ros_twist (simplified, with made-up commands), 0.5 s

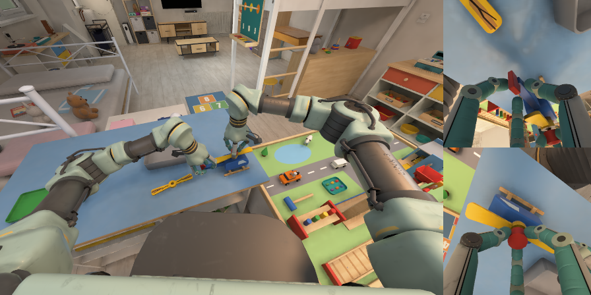R 523 -40 118, 0 0 -100, -38 93 0, 23, tips 0 -19 147, 17 10 146, -17 10 147. L 470 77 68, 13 -32 -94, 93 37 0, 26, tips 0 21 146, 18 -11 146, -19 -10 147. Base. Camera 106 3 595, 67 2 -74, 3 -100 0

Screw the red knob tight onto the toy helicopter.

right_twist: {linear: {x: -0.001, y: 0.000, z: -0.001}, angular: {x: 0.00, y: 0.00, z: -1.31}}
right_gripper: {position: 0.008}
right_thumb: {thumb_x: 0.000, thumb_y: 0.000, thumb_z: 0.000}
right_index: {index_x: 0.000, index_y: 0.000, index_z: 0.000}
right_middle: {middle_x: 0.000, middle_y: 0.000, middle_z: 0.000}
left_twist: {linear: {x: 0.000, y: 0.000, z: 0.000}, angular: {x: 0.00, y: 0.00, z: 0.00}}
left_gripper: {position: 0.026}
left_thumb: {thumb_x: 0.000, thumb_y: 0.000, thumb_z: 0.000}
left_index: {index_x: 0.000, index_y: 0.000, index_z: 0.000}
left_middle: {middle_x: 0.000, middle_y: 0.000, middle_z: 0.000}
cmd_vel: {linear: {x: 0.000, y: 0.000}, angular: {z: 0.000}}
